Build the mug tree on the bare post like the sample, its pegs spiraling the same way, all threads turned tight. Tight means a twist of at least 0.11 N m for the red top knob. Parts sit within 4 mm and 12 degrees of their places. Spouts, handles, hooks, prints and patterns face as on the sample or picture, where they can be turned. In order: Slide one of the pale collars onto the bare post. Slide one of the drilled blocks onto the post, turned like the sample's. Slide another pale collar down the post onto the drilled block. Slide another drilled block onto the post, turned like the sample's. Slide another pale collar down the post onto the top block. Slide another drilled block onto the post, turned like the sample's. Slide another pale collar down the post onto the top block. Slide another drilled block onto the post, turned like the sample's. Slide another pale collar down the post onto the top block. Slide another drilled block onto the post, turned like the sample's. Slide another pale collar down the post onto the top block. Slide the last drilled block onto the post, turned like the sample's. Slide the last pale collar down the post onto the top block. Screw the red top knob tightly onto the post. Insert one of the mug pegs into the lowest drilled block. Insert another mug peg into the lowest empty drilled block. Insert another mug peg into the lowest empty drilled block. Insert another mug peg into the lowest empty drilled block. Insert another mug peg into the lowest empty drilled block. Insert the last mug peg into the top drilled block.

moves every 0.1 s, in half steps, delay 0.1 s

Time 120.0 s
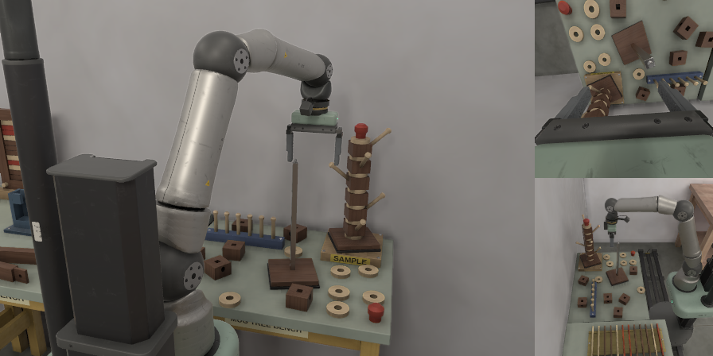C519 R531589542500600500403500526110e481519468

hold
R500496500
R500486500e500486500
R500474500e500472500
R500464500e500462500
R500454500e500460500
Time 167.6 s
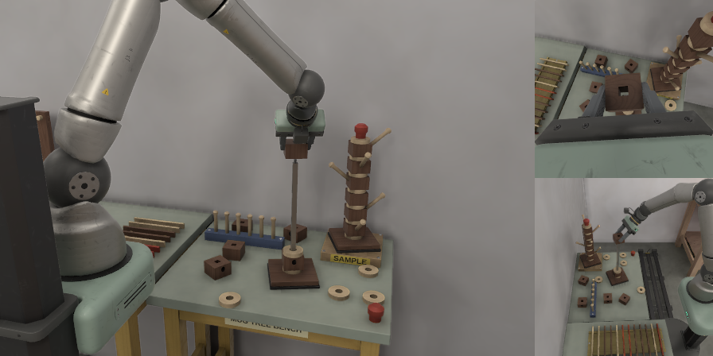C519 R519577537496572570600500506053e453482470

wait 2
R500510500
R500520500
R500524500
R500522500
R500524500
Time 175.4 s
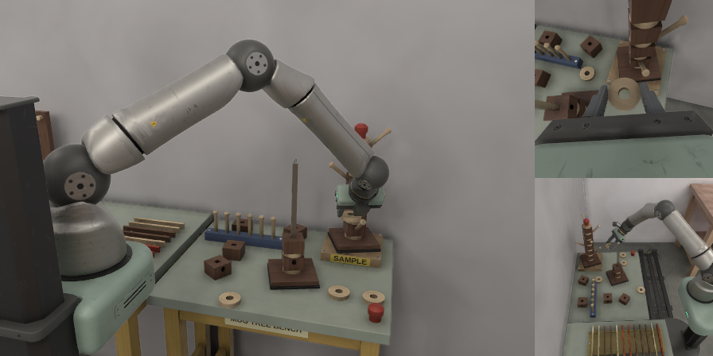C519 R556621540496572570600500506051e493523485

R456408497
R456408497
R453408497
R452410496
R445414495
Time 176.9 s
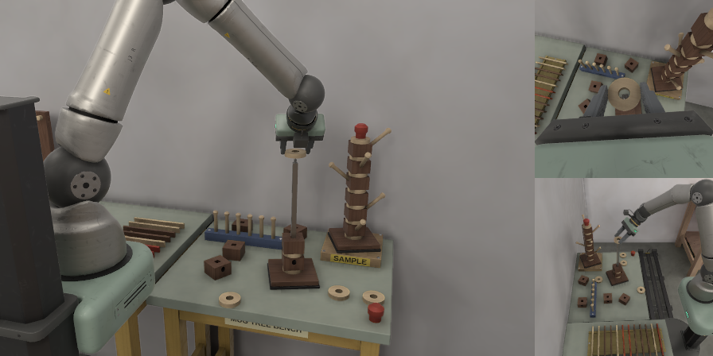C519 R519580537496572569600500506051e454483472

hold
R501512499
R501522499
R501524499
R500522500
R500526500
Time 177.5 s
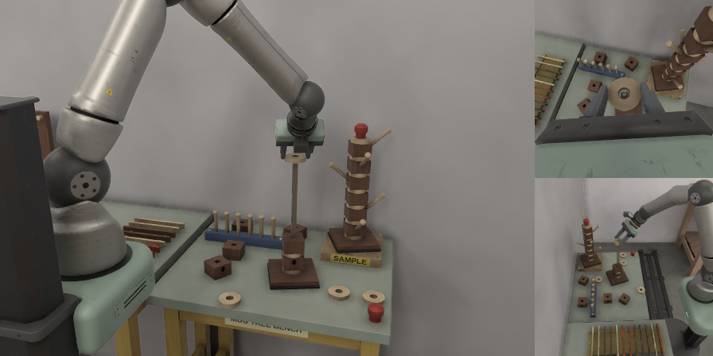C519 R519584537496572569600500506051e456484473

R500534500
R500554500
R500574500
R500590500500502500500
R500596500
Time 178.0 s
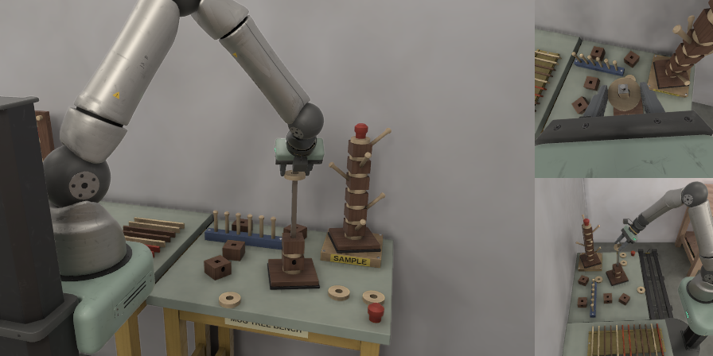C519 R519597537496572569600500506051e463489477

R500600500
R501600499
R500596500e551560531
R499588499
R500568500
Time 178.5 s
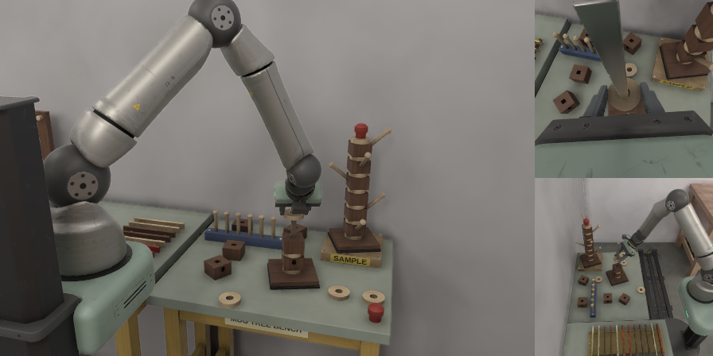C519 R519624537496572570600500506051e478504485

R501546499
R499528499
R500514500500500500521
R500504500
R500502500
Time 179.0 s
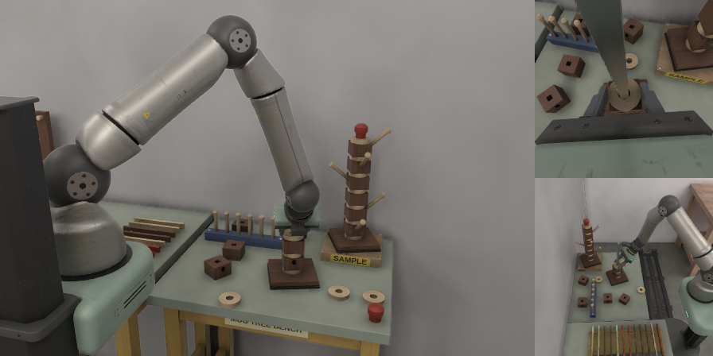C519 R519636537496572570600500505054e484512487

hold
hold
hold
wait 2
R500496492
R501488479
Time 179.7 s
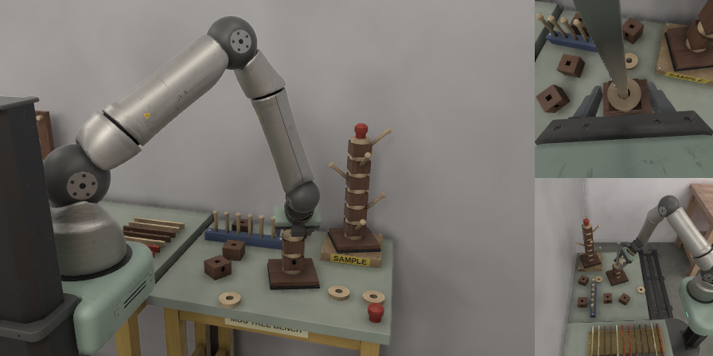C519 R519636537496572569600500505072e484512488

R500478459
R495474446500498500500
R480480451500492500500
R458488469500486500503
R430500490499478501500
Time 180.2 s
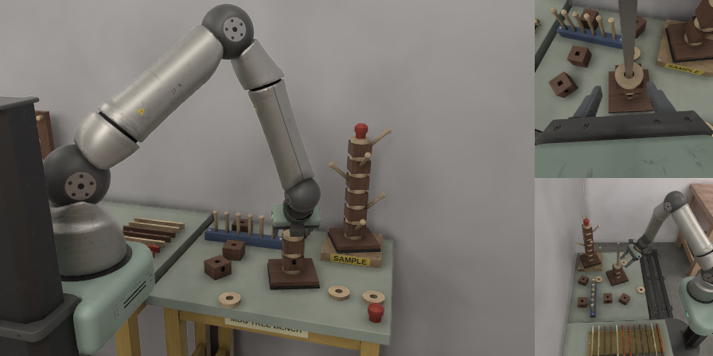C519 R516631525494572569600500510074e483507482

R411510502499474501500
R403520513500470500500
R403528522500468500500
R408536529500470500500
R412542533500470500500
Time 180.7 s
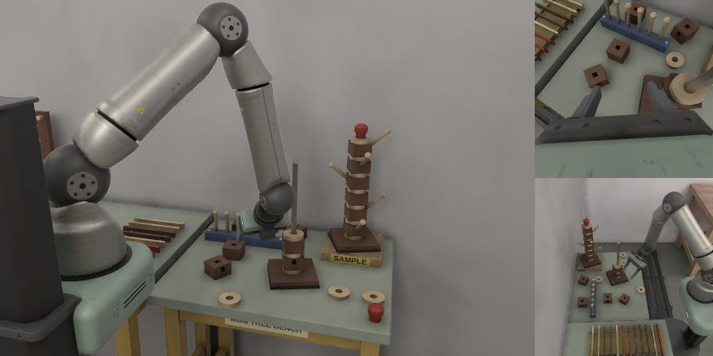C519 R491636528476572565593500535075e480506485

R418546535499470501500
R423550538499470501500
R433550536500474500500
R446548529500480500500
R467538518500488500500
